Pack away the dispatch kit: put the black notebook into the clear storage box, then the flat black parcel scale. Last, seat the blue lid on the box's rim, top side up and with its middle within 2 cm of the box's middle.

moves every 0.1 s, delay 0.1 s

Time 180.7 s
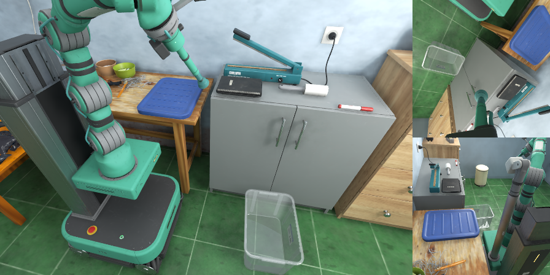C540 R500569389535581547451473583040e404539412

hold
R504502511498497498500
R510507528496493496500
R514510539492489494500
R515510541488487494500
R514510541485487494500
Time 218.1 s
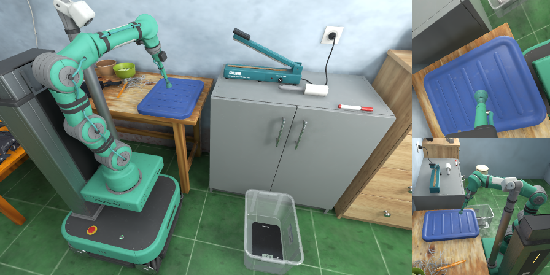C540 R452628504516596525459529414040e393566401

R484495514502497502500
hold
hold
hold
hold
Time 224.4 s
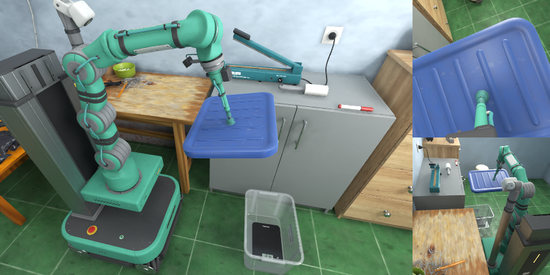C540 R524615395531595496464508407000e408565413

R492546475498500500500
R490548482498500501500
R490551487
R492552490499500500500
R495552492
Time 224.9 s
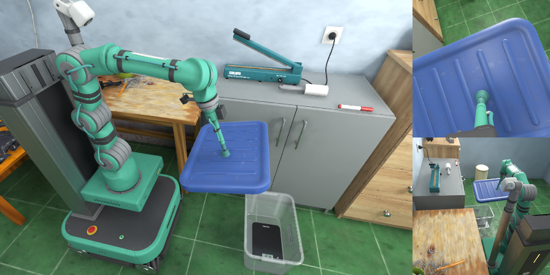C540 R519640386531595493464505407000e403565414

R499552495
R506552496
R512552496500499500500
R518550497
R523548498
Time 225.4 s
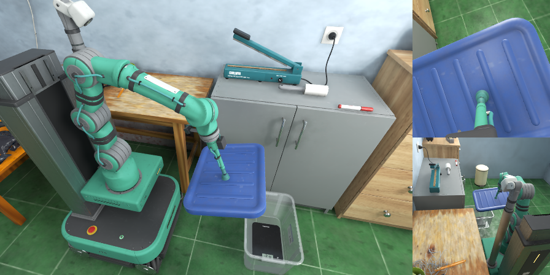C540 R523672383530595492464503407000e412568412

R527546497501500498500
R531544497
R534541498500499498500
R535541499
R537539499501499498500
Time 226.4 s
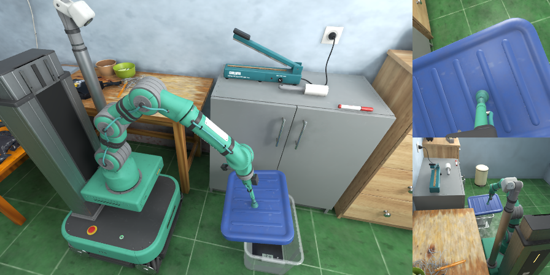C540 R560718383531595493465505406000e460590403

R539537504501499499500
R539537505
R534532505501499498500
R526526505
R515513503
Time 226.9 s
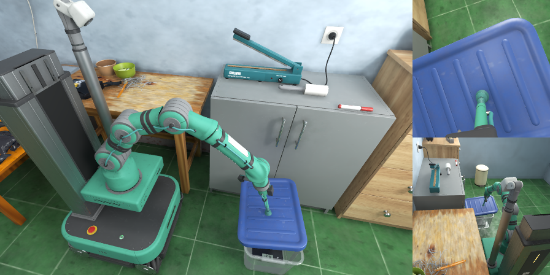C540 R578737385531595494466506406000e478609402

R506503502
hold
hold
R504511496506499503500
R507523493511498506500
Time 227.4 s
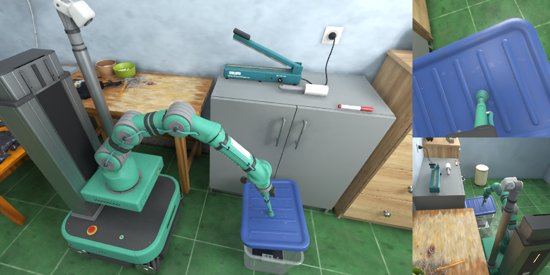C540 R581740385530595497467508406000e480612401

R508532493512498506500
R508533495510499504500
R505533496507500503500
R503529498504500501500
R502521499
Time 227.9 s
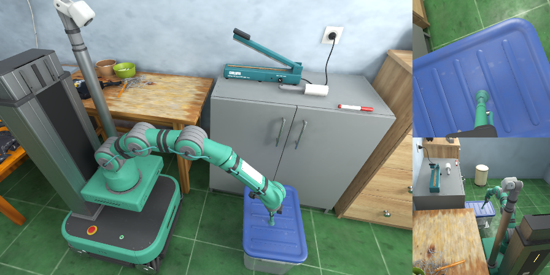C540 R584758383521597513468520407000e489632392

R500515500
R500509501
R500506504
R501501505
R502499505
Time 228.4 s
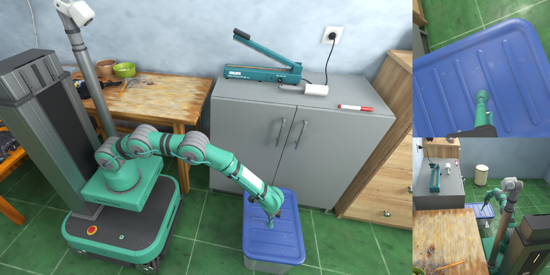C540 R584763384521597513468520407000e490635393

R503499502
R505499501501500500500
R506499500
R506500500
R506503501500500501500
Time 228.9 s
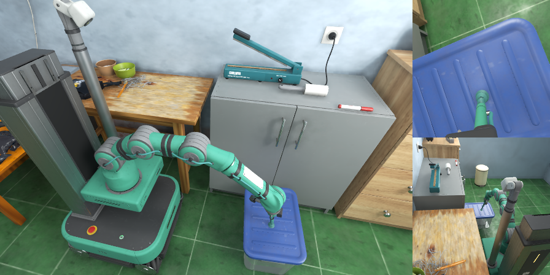C540 R585764384520597513467519407000e491637393

R506506502499500503500
R506508502498500504500
R505509501498500503500
R505511501499500501500
R503515500
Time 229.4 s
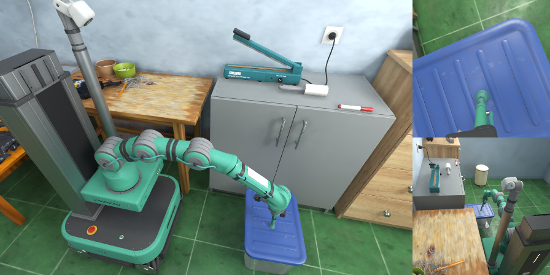C540 R587768385513599509466513407000e495646395

R501517500
R498521500
R497522500
R496525500
R496523499
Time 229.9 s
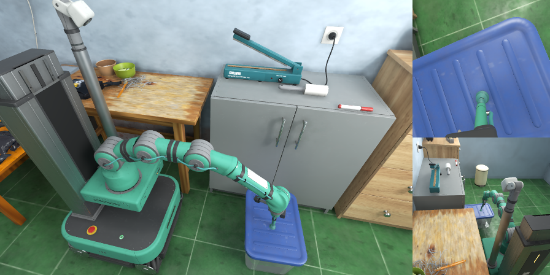C540 R588771385515598509466513407000e495648395

R495521499
hold
R495519499
R495520499500500502530
R495519499
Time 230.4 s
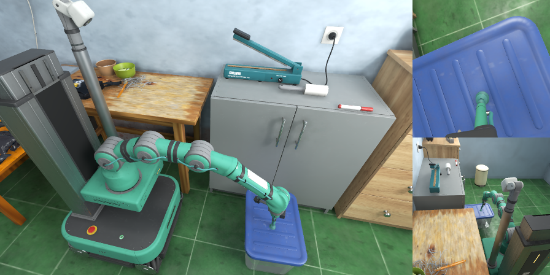C540 R588771385515599508466513407000e495649395

hold
hold
hold
hold
R495511499
R494500499
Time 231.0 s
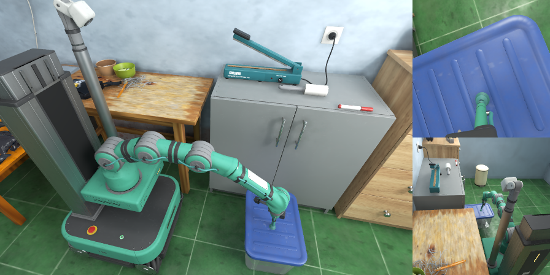C540 R588773385514599508466512407040e496649395

R492486498
R490472499500500499500
R489463500499500498500
R488462501498500497500
R485468502497500496500
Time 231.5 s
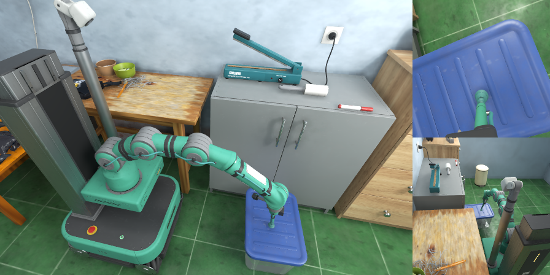C540 R584760384516598507467512407040e490632396

R484471503496501495500
R484470503496501495500
R483469504496500495500
R482469504496500495500
R482470504496501495500
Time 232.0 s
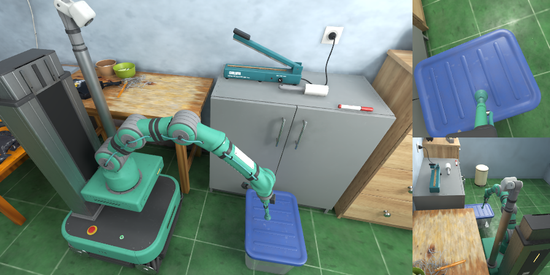C540 R576746386526597500467509406040e481614400

R483473503496501495500
R490483502
hold
hold
R500499500500500500500
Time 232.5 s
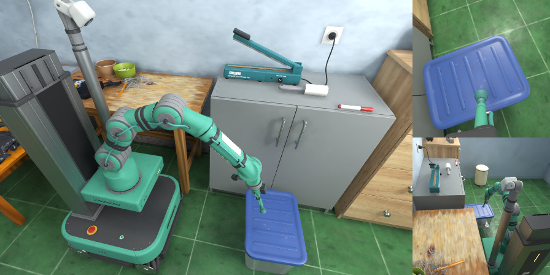C540 R570735387532595495466507406040e471602403

hold
hold
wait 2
R499498500
R499498499
hold
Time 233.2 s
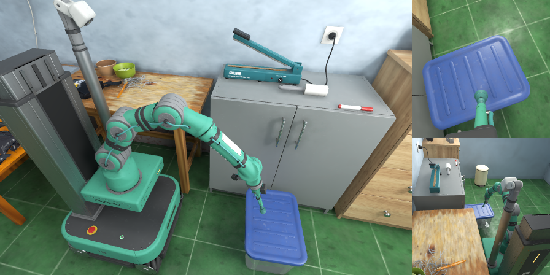C540 R570735387532595495466507406040e471602403

hold
hold
hold
hold
hold
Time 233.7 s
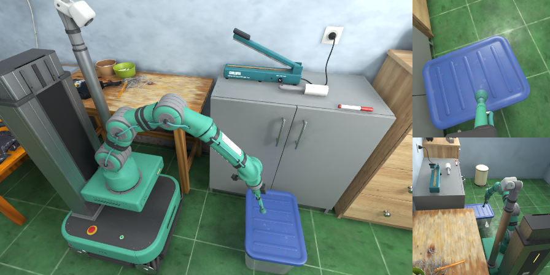C540 R570735387532595495466507406040e471602403

hold
hold
hold
hold
hold
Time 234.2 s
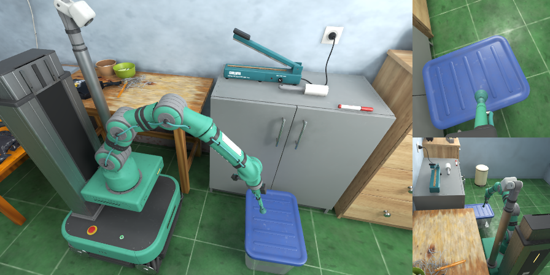C540 R570735387532595495466507406040e471602403

done
